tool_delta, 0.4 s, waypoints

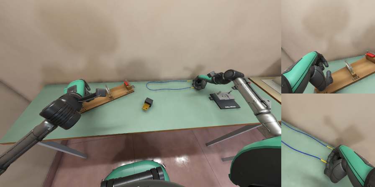R 393 463 463, -24 97 -3, -10 1 99, 0, tips 18 39 107, 19 53 109, 6 43 74, -10 40 66, -21 39 60. L -227 341 294, -1 88 48, 47 42 -77, 4, tips 18 -33 106, 18 -61 108, 6 -44 74, -10 -40 66, -21 -39 60. Base. Head -11 40. Camera 459, 2 76 65, 100 -3 0

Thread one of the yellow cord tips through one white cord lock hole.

R500500500t500504497i501495497m500500495r500500495l501500495 L500500500500500500501t500500500i499500500m500500500r500500500l500500501 B500500500 E501500
